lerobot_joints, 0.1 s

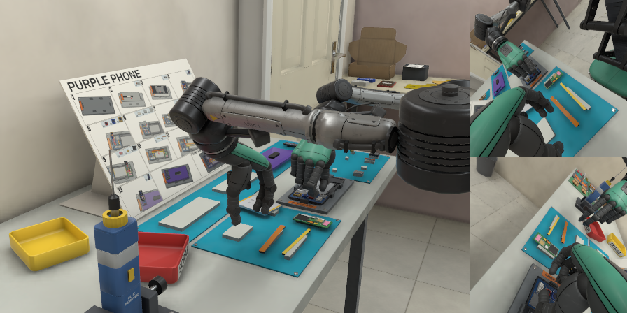R joints 68 17 -63 78 82 -70 -41, 513 63 878, 1 1 -100, -1 100 1, 15, tips 18 24 110, 17 66 108, 6 43 74, -9 41 66, -21 39 60. L joints 87 49 -79 59 120 -91 -93, 550 298 925, 0 0 -100, 21 98 0, 49, tips 15 -15 124, 23 -79 125, 6 -79 125, -10 -40 66, -22 -39 60. Torso joints 242. Base. Camera 216 945 1263, 46 -83 -31, -87 -49 1
{"right_j1.pos": 68.1, "right_j2.pos": 17.3, "right_j3.pos": -62.8, "right_j4.pos": 78.3, "right_j5.pos": 82.2, "right_j6.pos": -70.2, "right_j7.pos": -41.3, "right_grip.pos": 16, "right_thumb_x.pos": 18.1, "right_thumb_y.pos": 24.2, "right_thumb_z.pos": 110.3, "right_index_x.pos": 17.4, "right_index_y.pos": 65.6, "right_index_z.pos": 107.7, "right_middle_x.pos": 5.8, "right_middle_y.pos": 43.3, "right_middle_z.pos": 74.4, "right_ring_x.pos": -9.5, "right_ring_y.pos": 40.6, "right_ring_z.pos": 66.4, "right_little_x.pos": -20.9, "right_little_y.pos": 39.0, "right_little_z.pos": 59.7, "left_j1.pos": 87.2, "left_j2.pos": 49.0, "left_j3.pos": -79.1, "left_j4.pos": 59.2, "left_j5.pos": 119.6, "left_j6.pos": -90.9, "left_j7.pos": -92.7, "left_grip.pos": 51, "left_thumb_x.pos": 15.1, "left_thumb_y.pos": -14.6, "left_thumb_z.pos": 123.9, "left_index_x.pos": 23.5, "left_index_y.pos": -78.7, "left_index_z.pos": 125.3, "left_middle_x.pos": 6.0, "left_middle_y.pos": -78.5, "left_middle_z.pos": 124.9, "left_ring_x.pos": -9.8, "left_ring_y.pos": -40.2, "left_ring_z.pos": 66.1, "left_little_x.pos": -21.7, "left_little_y.pos": -39.2, "left_little_z.pos": 60.0, "t1.pos": 242.0, "forward.pos": 0.0, "left.pos": 0.0, "turn_left.pos": 0.0}

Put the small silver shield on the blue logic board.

{"right_j1.pos": 68.3, "right_j2.pos": 17.6, "right_j3.pos": -62.8, "right_j4.pos": 78.5, "right_j5.pos": 82.3, "right_j6.pos": -70.8, "right_j7.pos": -41.4, "right_grip.pos": 12, "right_thumb_x.pos": 17.5, "right_thumb_y.pos": 28.2, "right_thumb_z.pos": 107.2, "right_index_x.pos": 17.1, "right_index_y.pos": 65.7, "right_index_z.pos": 107.7, "right_middle_x.pos": 5.7, "right_middle_y.pos": 43.3, "right_middle_z.pos": 74.6, "right_ring_x.pos": -9.5, "right_ring_y.pos": 40.7, "right_ring_z.pos": 65.8, "right_little_x.pos": -20.7, "right_little_y.pos": 38.9, "right_little_z.pos": 59.8, "left_j1.pos": 87.1, "left_j2.pos": 48.9, "left_j3.pos": -79.1, "left_j4.pos": 59.1, "left_j5.pos": 119.6, "left_j6.pos": -90.9, "left_j7.pos": -92.8, "left_grip.pos": 51, "left_thumb_x.pos": 15.3, "left_thumb_y.pos": -14.4, "left_thumb_z.pos": 123.9, "left_index_x.pos": 23.5, "left_index_y.pos": -79.3, "left_index_z.pos": 125.3, "left_middle_x.pos": 5.9, "left_middle_y.pos": -78.6, "left_middle_z.pos": 124.8, "left_ring_x.pos": -9.8, "left_ring_y.pos": -40.2, "left_ring_z.pos": 65.7, "left_little_x.pos": -21.0, "left_little_y.pos": -39.1, "left_little_z.pos": 59.9, "t1.pos": 242.1, "forward.pos": -0.1, "left.pos": -0.1, "turn_left.pos": 0.0}
